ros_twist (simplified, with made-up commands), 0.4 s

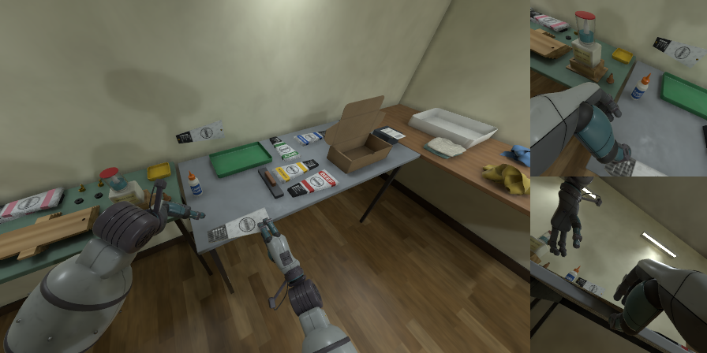R 569 -43 7, 88 32 -34, 32 11 94, 29, tips 22 31 153, 30 79 155, 6 80 154. L 603 201 110, 36 -58 -73, -55 -76 33, 62, tips 21 -17 153, 30 -99 155, 5 -100 155. Camera 222 -9 623, 72 -8 -69, -11 -99 0

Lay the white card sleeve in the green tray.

right_twist: {linear: {x: 0.000, y: 0.000, z: 0.000}, angular: {x: 0.00, y: 0.00, z: 0.00}}
right_gripper: {position: 0.014}
right_thumb: {thumb_x: -0.002, thumb_y: 0.014, thumb_z: 0.000}
right_index: {index_x: 0.000, index_y: -0.016, index_z: 0.000}
right_middle: {middle_x: 0.000, middle_y: -0.016, middle_z: 0.000}
left_twist: {linear: {x: 0.000, y: 0.000, z: 0.000}, angular: {x: 0.00, y: 0.00, z: 0.00}}
left_gripper: {position: 0.063}
left_thumb: {thumb_x: 0.000, thumb_y: 0.000, thumb_z: 0.000}
left_index: {index_x: 0.000, index_y: 0.000, index_z: 0.000}
left_middle: {middle_x: 0.000, middle_y: 0.000, middle_z: 0.000}
